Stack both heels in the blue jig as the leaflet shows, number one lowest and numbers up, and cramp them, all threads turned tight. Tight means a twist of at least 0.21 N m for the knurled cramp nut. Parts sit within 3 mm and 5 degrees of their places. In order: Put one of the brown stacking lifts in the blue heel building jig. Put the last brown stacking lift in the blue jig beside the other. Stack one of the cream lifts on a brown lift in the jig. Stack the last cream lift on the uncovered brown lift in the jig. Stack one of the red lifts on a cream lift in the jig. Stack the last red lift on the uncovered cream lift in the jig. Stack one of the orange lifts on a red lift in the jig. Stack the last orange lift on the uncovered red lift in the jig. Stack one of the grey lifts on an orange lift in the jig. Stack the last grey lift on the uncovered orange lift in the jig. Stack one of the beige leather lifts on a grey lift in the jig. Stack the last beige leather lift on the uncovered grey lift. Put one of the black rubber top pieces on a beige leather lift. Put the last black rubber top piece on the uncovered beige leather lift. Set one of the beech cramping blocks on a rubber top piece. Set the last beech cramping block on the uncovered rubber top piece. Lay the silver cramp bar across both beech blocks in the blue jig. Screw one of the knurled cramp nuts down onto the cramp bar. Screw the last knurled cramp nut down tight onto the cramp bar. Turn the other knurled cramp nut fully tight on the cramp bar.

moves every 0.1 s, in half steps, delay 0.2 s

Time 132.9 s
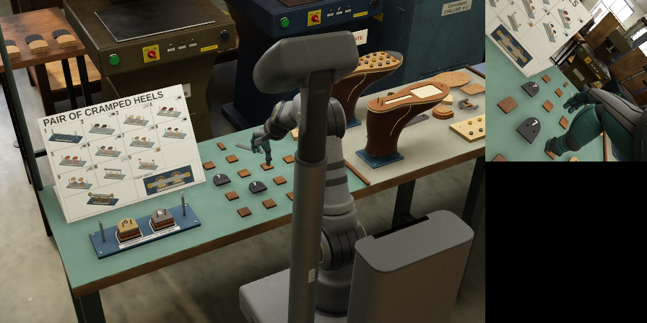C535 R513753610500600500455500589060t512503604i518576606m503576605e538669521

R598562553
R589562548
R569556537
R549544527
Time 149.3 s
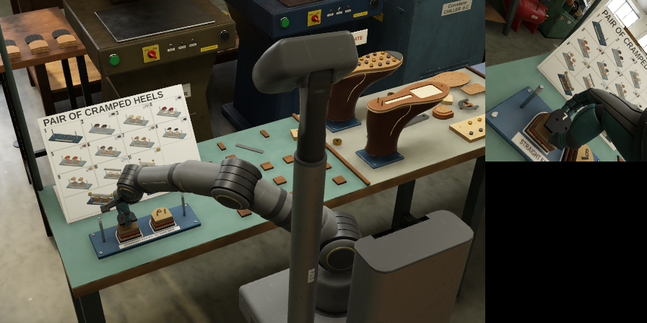C535 R416763556500600500456500590041t512513604i518566605m504566605e492688494

Rt501510499i499494499
hold
R500498500t501510499m500497500
R501498498
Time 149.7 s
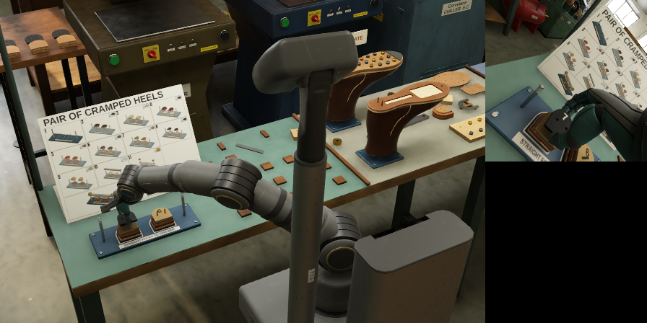C535 R416763556500600500456500590041t513512604i518566605m503566605e492688494

R501500498
R502502499
R502508501t501509499
R502512501
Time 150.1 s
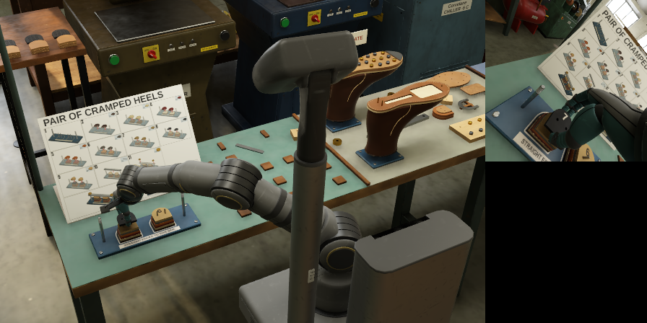C535 R416763556500600500456500590041t513512604i518566605m503566606e492688493

R501510502
hold
R502502501
hold
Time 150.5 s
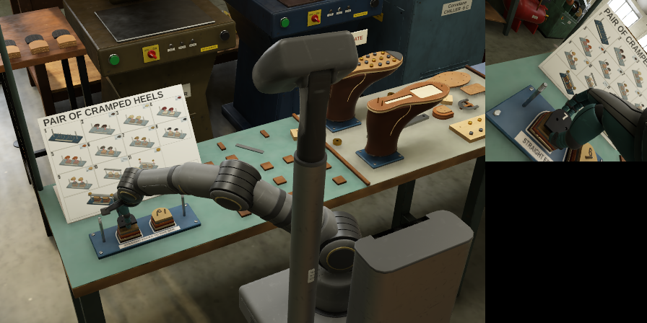C535 R416765556500600500456500590041t513512604i518566605m503566606e492689494

hold
R502508501t500506500i500496500m500498500
R502516501t500502500i500499500m500499500
R502516501t500499500i500501500m500501500
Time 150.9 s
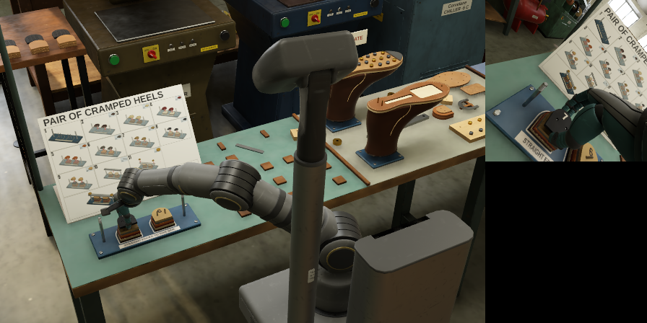C535 R416765556500600500456500590041t513512604i518566605m503566606e491689493

Rt500499500i500501500m500501500
Rt500499500m500501500
hold
hold
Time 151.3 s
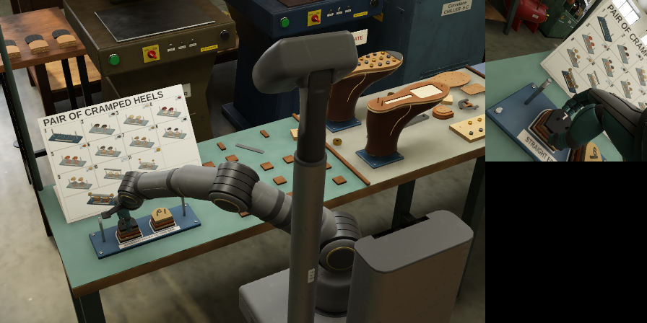C535 R416768556500600500456500590044t513511605i518568605m503568606e491690493

Rt500494500i500506500m500506500
R501494502t500493500i500509500m500509500
R501480502i500507500m500507499e502496494
R501460502i500502500m500502500
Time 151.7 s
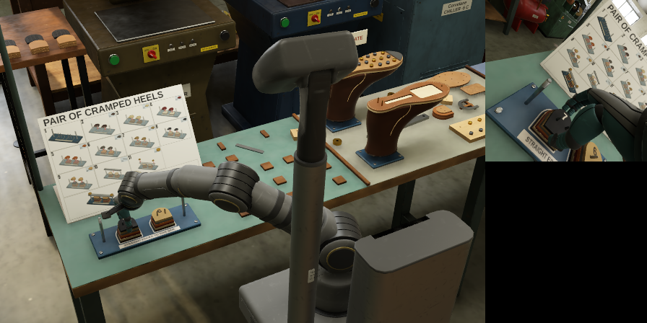C535 R416767556500600500456500590053t513507605i518573605m503573606e491690493

R507434504t500499500
R520418511
R550426530
R581446546
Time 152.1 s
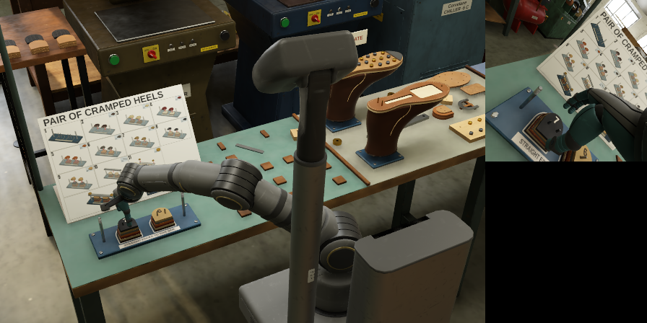C535 R417758556500600500456500590058t513504605i518575605m503575606e494686493

R602470560
R610484562
R611494564
R611498564
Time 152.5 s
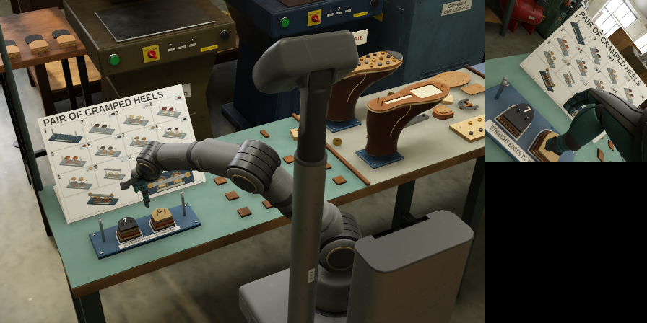C535 R433750566499600501456499590058t513504605i518575605m503575606e503676496

R611500564
R611500564
R611500564
R611500564
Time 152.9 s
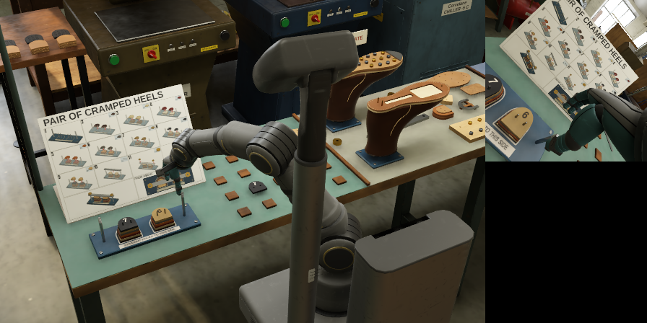C535 R453750577499600500456499590058t513504605i518575605m503575606e513670501

R613502565
R611504564
R609514564
R607526563
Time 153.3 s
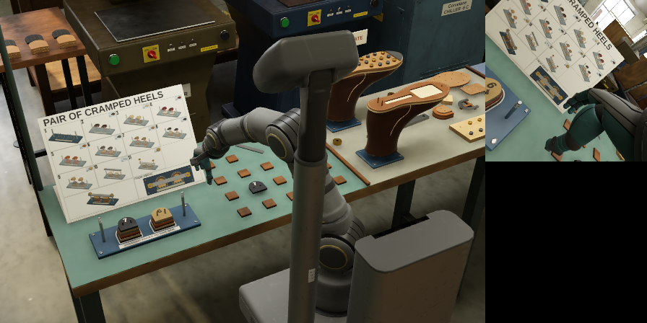C535 R473751588500600500456499590058t513504605i518575605m503575606e523667507

R604542561
R599556557498498499500
R590564551
R579566546
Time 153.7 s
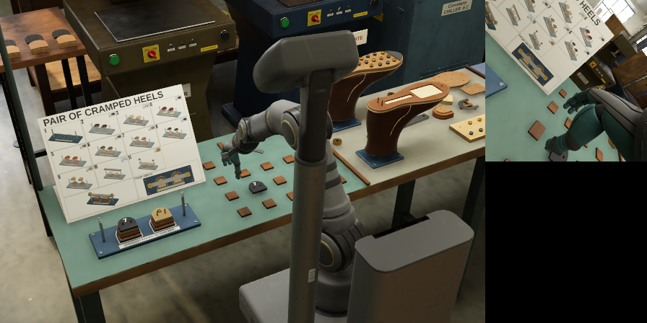C535 R491758599500600500455500589058t513504605i518575605m503575606e530668516

R559558534
R541548523
R524534512
R513520507
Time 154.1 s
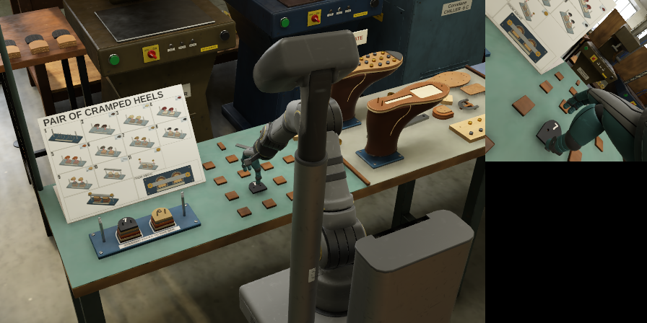C535 R502768605500600499455501589058t513504605i518575605m503575606e536672527

hold
hold
R500500500
hold
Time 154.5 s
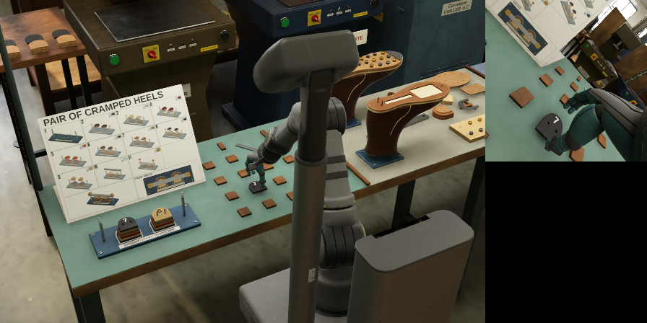C535 R504771606500600500455500589058t513504605i518575605m503575606e538673529

hold
R502516501502502501500t500502500i500499500m501499499
R504530501502504501500t501511500i500493500m501496499
R502538501t500503500i500498500m500499500
R502534501t500512499i500492500m500495500
R500520500t500496500i500502500m499500500
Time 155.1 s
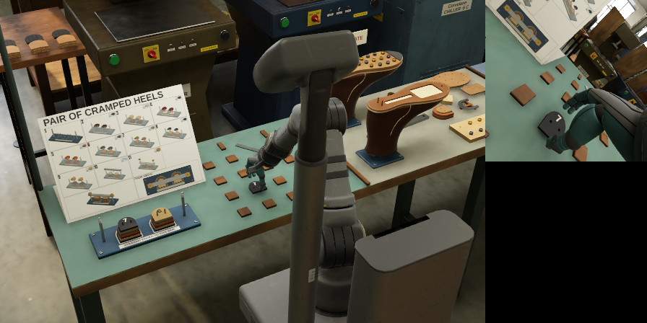C535 R504775606500600500456500590049t513510605i518571605m504572605e539674531

R500510500
Rt500493500i500504500m500502500
hold
Rt500499500
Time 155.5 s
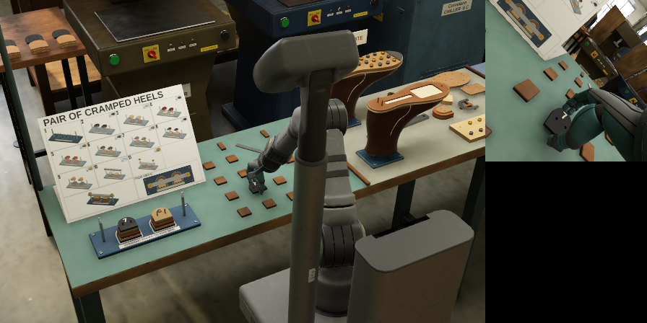C535 R504778606500600500456500590052t513507605i518572605m503572605e539676533

Rt500503500i500498500m500497500
Rt500505500i500496500m500495500
R502502501t500505500i500496500m500495500
Rt500505500i500496500m500495500
R500500500t500504500i500495500
